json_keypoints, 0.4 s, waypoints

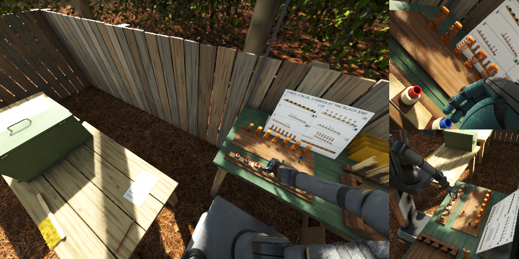R 446 3 59, 4 0 -100, 100 0 4, 18, tips 12 24 104, 21 55 105, 5 55 105. Base. Camera 5 198 725, 54 33 -77, 52 -86 0
{"arm": {"points": [441.4, 3.1, 178.7, 426.6, 3.0, 58.1, 464.5, 2.9, 59.5], "thumb": [12.1, 24.3, 104.2], "index": [20.5, 54.9, 105.5], "middle": [4.9, 54.7, 105.2]}, "base": [0.0, 0.0, 0.000]}

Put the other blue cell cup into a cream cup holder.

{"arm": {"points": [441.7, 2.5, 183.6, 426.1, 2.4, 63.0, 465.7, 2.2, 64.4], "thumb": [12.3, 23.5, 104.2], "index": [19.5, 55.9, 105.5], "middle": [4.9, 55.3, 105.2]}, "base": [-0.1, 0.0, 0.000]}
